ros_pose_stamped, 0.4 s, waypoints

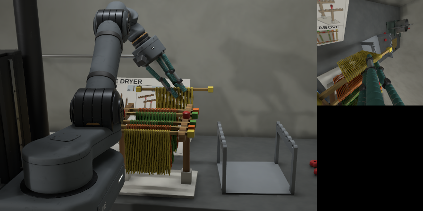R 238 618 270, 60 1 -80, 69 51 52, 24. Base. Camera 384 -712 581, -16 95 -26, 99 16 -2
pose: {position: {x: 0.2377, y: 0.6178, z: 0.2704}, orientation: {x: 0.468, y: 0.826, z: 0.158, w: 0.272}}
gripper: {position: 0.0244}
base: {forward: 0.0000, left: 0.0000, turn_left: 0.000}

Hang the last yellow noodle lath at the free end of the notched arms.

pose: {position: {x: 0.1972, y: 0.5707, z: 0.2484}, orientation: {x: 0.474, y: 0.824, z: 0.151, w: 0.271}}
gripper: {position: 0.0218}
